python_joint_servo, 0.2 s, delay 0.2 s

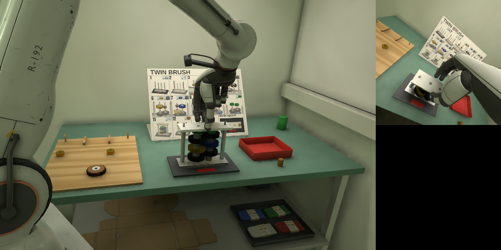R joints 1 17 99 26 58 -96, 645 117 165, 0 0 -100, 55 83 1, 52, tips 21 30 177, 34 103 178, 9 104 178, -14 57 93, -31 55 84. Torso joints 470. Base. Camera 8 -399 459, 69 63 -36, 69 -72 5
arm.servo_j([0.014, 0.292, 1.725, 0.453, 1.021, -1.679])
arm.gripper.move(0.052)
arm.move_thumb(0.021, 0.030, 0.177)
arm.move_index(0.034, 0.103, 0.178)
arm.move_middle(0.009, 0.104, 0.178)
arm.move_ring(-0.014, 0.057, 0.093)
arm.move_little(-0.031, 0.055, 0.084)
torso.move(0.470)
base.move(0.000, 0.000, 0.000)

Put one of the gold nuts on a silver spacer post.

arm.servo_j([-0.057, 0.208, 1.744, 0.398, 1.086, -1.644])
arm.gripper.move(0.047)
arm.move_thumb(0.021, 0.032, 0.176)
arm.move_index(0.034, 0.099, 0.178)
arm.move_middle(0.009, 0.101, 0.178)
arm.move_ring(-0.014, 0.057, 0.094)
arm.move_little(-0.030, 0.056, 0.084)
